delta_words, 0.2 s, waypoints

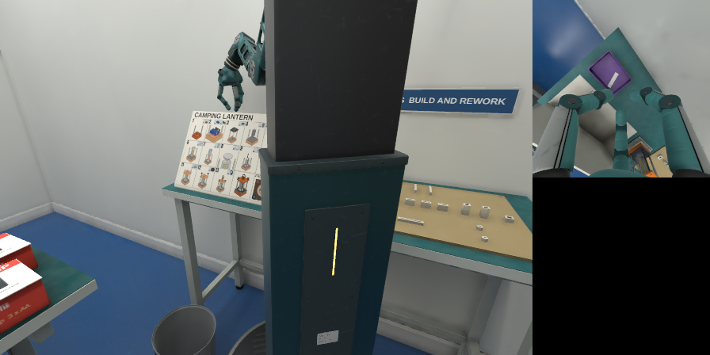R -138 109 1142, 5 98 18, 99 -3 -10, 29, tips 0 -23 152, 20 12 152, -20 11 152. Base. Camera 370, -1 35 94, 100 2 0

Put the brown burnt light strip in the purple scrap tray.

done
